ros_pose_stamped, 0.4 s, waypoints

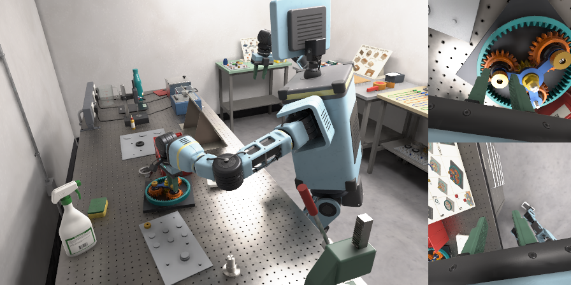R 367 -250 365, 19 -1 -98, -69 -72 -12, 41. L 488 455 79, 0 -1 -100, 89 -45 0, 33. Base. Camera -192 1319 833, 43 -78 -46, -89 -46 -5
right_pose: {position: {x: 0.3671, y: -0.2501, z: 0.3654}, orientation: {x: -0.922, y: 0.376, z: -0.089, w: 0.029}}
right_gripper: {position: 0.0413}
left_pose: {position: {x: 0.4878, y: 0.4553, z: 0.0790}, orientation: {x: 0.852, y: 0.523, z: -0.002, w: 0.002}}
left_gripper: {position: 0.0326}
base: {forward: 0.0000, left: 0.0000, turn_left: 0.000}

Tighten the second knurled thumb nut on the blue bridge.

right_pose: {position: {x: 0.3672, y: -0.2501, z: 0.3654}, orientation: {x: -0.922, y: 0.376, z: -0.089, w: 0.029}}
left_pose: {position: {x: 0.4877, y: 0.4553, z: 0.0788}, orientation: {x: 0.548, y: 0.837, z: -0.005, w: 0.000}}
base: {forward: 0.0000, left: -0.0002, turn_left: 0.000}
